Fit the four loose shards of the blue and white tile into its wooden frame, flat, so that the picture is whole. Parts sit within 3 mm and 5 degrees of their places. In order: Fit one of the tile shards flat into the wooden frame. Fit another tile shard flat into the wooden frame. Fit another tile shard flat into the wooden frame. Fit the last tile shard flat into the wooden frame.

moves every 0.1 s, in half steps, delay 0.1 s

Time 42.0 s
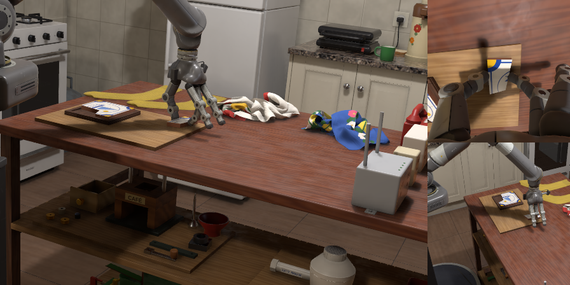C517 R486633727501600499580499440038t500467675i530615665m500529677r470615665e418503688

R447442504500468500500i500492505r500492505
R416444509500448500500t500510498i500492505r500492505
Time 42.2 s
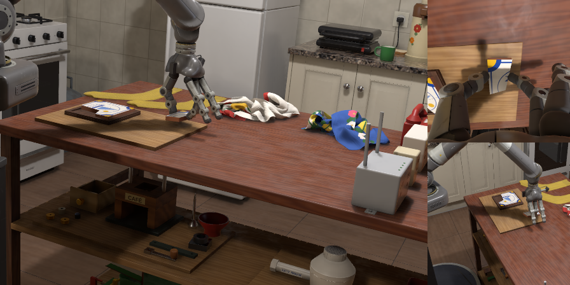C517 R481627728501600500586499450038t500468675i530610669m500530677r470610669e414497685

R392458509499434501500i500492505r500492505
R381472508499424501500i500492505r500492505
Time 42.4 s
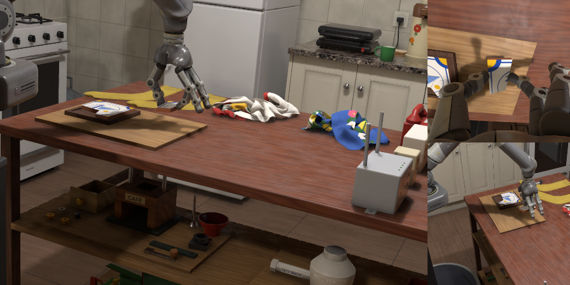C517 R469622729501600500596499473038t500468675i530605671m500530677r470605671e408490682

R376482509499422501500
R375488511499420501500
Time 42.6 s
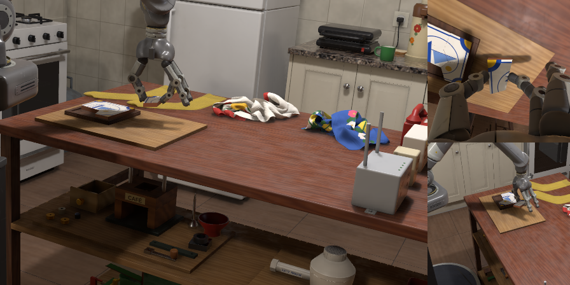C517 R456620730501600500600499503038t500468676i530601674m500530677r470601674e403484678

R375494511499420501500
R375500511499422501500
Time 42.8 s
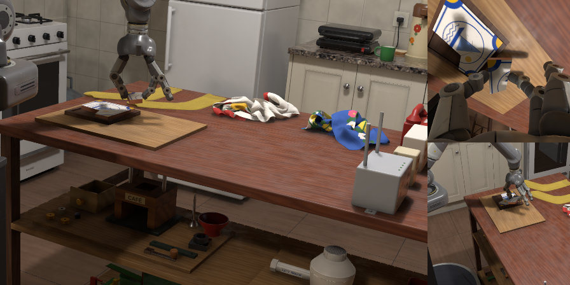C517 R442619731502600501594498534038t500468676i530599675m500530677r470599675e398480675

R376504509499424501500
R385512510500428500500e479486489
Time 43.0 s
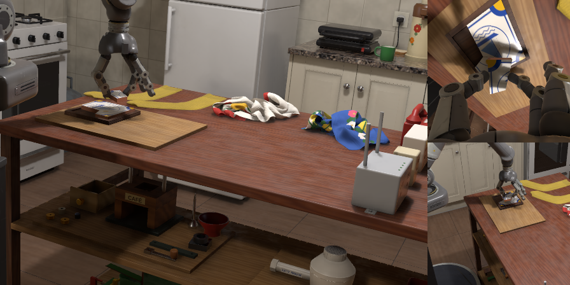C517 R428620732501600501580498560038t500468676i530599675m500530677r470599675e394478674

R401522506501436501500
R429530505500454503500
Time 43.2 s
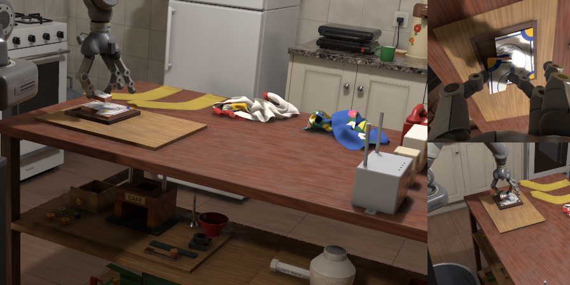C517 R417622733502600501563498578038t500468676i530599675m500530677r470599675e392477673

R462536502499476501500
R486530502499492501500
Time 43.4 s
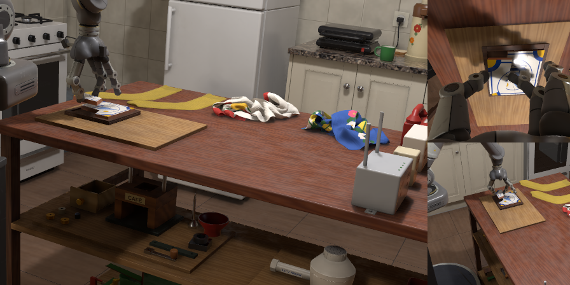C517 R412626733501600501554499584038t500468676i530599675m500530677r470599675e392478675

R497518500
hold
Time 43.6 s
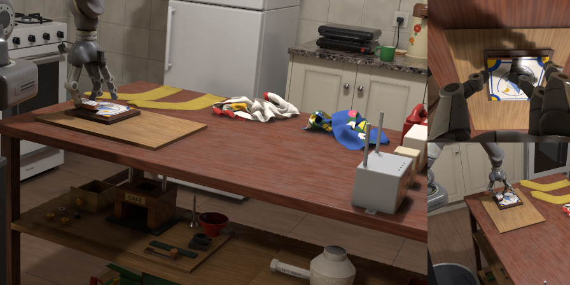C517 R411628733501600500553499585038t500468676i530599675m500530677r470599675e393480677

hold
hold
hold
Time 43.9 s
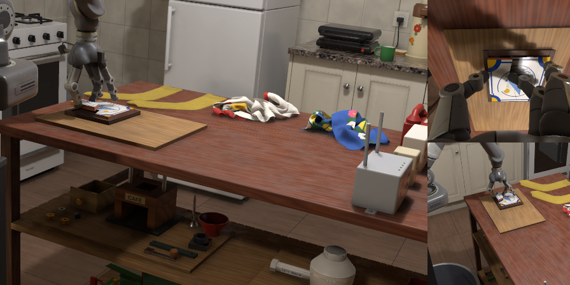C517 R411628733501600501553499585038t500468676i530599675m500530677r470599675e393480677

hold
hold
R497502497506500495500
